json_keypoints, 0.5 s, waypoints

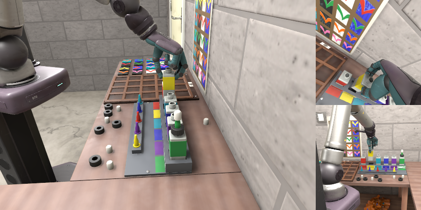R 605 93 139, 0 0 -100, 95 32 0, 31, tips 15 22 124, 23 68 125, 6 68 125, -10 42 56, -22 41 52. Base. Camera 797 -510 370, -32 82 -47, 94 34 -4
{"arm": {"points": [605.5, 93.1, 259.5, 581.1, 84.8, 139.5, 629.1, 101.2, 139.4], "thumb": [15.0, 22.4, 124.3], "index": [23.2, 68.0, 125.3], "middle": [6.4, 68.1, 125.2], "ring": [-10.3, 42.1, 56.0], "little": [-21.6, 41.1, 51.5]}, "base": [0.0, 0.0, 0.000]}

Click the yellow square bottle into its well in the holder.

{"arm": {"points": [603.8, 94.5, 235.2, 587.3, 87.6, 115.2, 620.4, 101.1, 115.2], "thumb": [17.0, 43.3, 119.2], "index": [22.4, 58.1, 122.5], "middle": [6.2, 59.2, 122.2], "ring": [-10.5, 42.4, 55.6], "little": [-21.2, 41.1, 51.6]}}
